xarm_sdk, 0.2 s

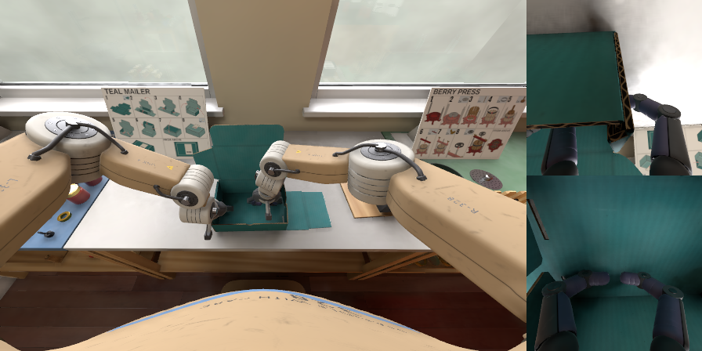R 425 0 798, 21 8 -97, -3 100 8, 13, tips 0 -14 124, 0 15 127. L 396 165 819, 47 5 -88, -4 100 3, 5, tips 0 12 130, 0 -10 130. Base. Head 0 52. Camera 92 1 1403, 62 0 -79, 0 -100 0
right.set_servo_cartesian([425.5, -0.5, 797.6, 175.5, 12.1, -179.1])
right.set_gripper_position(88)
right.move_thumb(0.0, -14.3, 124.2)
right.move_index(0.0, 15.3, 127.2)
left.set_servo_cartesian([396.1, 165.5, 818.8, 178.0, 27.8, -178.6])
left.set_gripper_position(36)
left.move_thumb(0.0, 11.8, 130.0)
left.move_index(0.0, -10.1, 129.7)
base.move(0.0, 0.0, 0.0)
head.move(0.0, 51.6)

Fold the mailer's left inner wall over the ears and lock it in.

right.set_servo_cartesian([423.3, -0.6, 787.4, 175.2, 12.0, -179.1])
right.set_gripper_position(94)
right.move_thumb(0.0, -16.6, 129.1)
right.move_index(0.0, 13.8, 128.5)
left.set_servo_cartesian([397.3, 165.4, 819.4, 177.9, 27.6, -179.2])
left.set_gripper_position(0)
left.move_thumb(0.0, 8.0, 127.8)
left.move_index(0.0, -6.2, 127.7)
head.move(0.2, 51.5)
